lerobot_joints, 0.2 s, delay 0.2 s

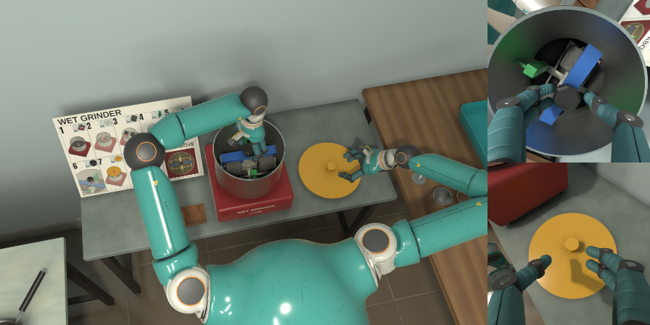R joints 109 116 -105 126 -58 27 -136, 439 -319 87, 37 51 -78, 81 -59 0, 51, tips 0 -35 145, 12 34 147, -12 34 147. L joints 146 45 -93 92 -61 86 105, 477 8 251, -1 4 -100, 86 51 1, 45, tips 0 32 145, 12 -30 147, -12 -31 147. Torso joints 357. Base. Camera -155 161 1402, 45 -10 -89, -19 -98 1
{"right_j1.pos": 108.5, "right_j2.pos": 116.3, "right_j3.pos": -105.5, "right_j4.pos": 125.8, "right_j5.pos": -58.4, "right_j6.pos": 27.5, "right_j7.pos": -136.4, "right_grip.pos": 41, "right_thumb_x.pos": 0.0, "right_thumb_y.pos": -34.8, "right_thumb_z.pos": 145.2, "right_index_x.pos": 11.5, "right_index_y.pos": 33.7, "right_index_z.pos": 146.5, "right_middle_x.pos": -11.5, "right_middle_y.pos": 33.8, "right_middle_z.pos": 146.8, "left_j1.pos": 145.5, "left_j2.pos": 44.8, "left_j3.pos": -93.3, "left_j4.pos": 92.0, "left_j5.pos": -60.9, "left_j6.pos": 86.3, "left_j7.pos": 104.5, "left_grip.pos": 36, "left_thumb_x.pos": 0.0, "left_thumb_y.pos": 31.7, "left_thumb_z.pos": 145.4, "left_index_x.pos": 11.5, "left_index_y.pos": -30.4, "left_index_z.pos": 146.8, "left_middle_x.pos": -11.5, "left_middle_y.pos": -30.7, "left_middle_z.pos": 146.8, "t1.pos": 356.9, "forward.pos": 0.0, "left.pos": 0.0, "turn_left.pos": 0.0}

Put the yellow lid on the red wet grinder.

{"right_j1.pos": 108.6, "right_j2.pos": 116.5, "right_j3.pos": -105.3, "right_j4.pos": 125.9, "right_j5.pos": -58.5, "right_j6.pos": 27.6, "right_j7.pos": -136.2, "right_grip.pos": 41, "right_thumb_x.pos": 0.0, "right_thumb_y.pos": -34.9, "right_thumb_z.pos": 145.2, "right_index_x.pos": 11.5, "right_index_y.pos": 33.8, "right_index_z.pos": 146.5, "right_middle_x.pos": -11.5, "right_middle_y.pos": 33.9, "right_middle_z.pos": 146.8, "left_j1.pos": 150.7, "left_j2.pos": 45.0, "left_j3.pos": -101.0, "left_j4.pos": 92.2, "left_j5.pos": -55.4, "left_j6.pos": 81.1, "left_j7.pos": 148.3, "left_grip.pos": 28, "left_thumb_x.pos": 0.0, "left_thumb_y.pos": 26.7, "left_thumb_z.pos": 145.4, "left_index_x.pos": 11.5, "left_index_y.pos": -25.4, "left_index_z.pos": 146.8, "left_middle_x.pos": -11.5, "left_middle_y.pos": -25.7, "left_middle_z.pos": 146.8, "t1.pos": 356.1, "forward.pos": -0.1, "left.pos": 0.0, "turn_left.pos": 0.0}
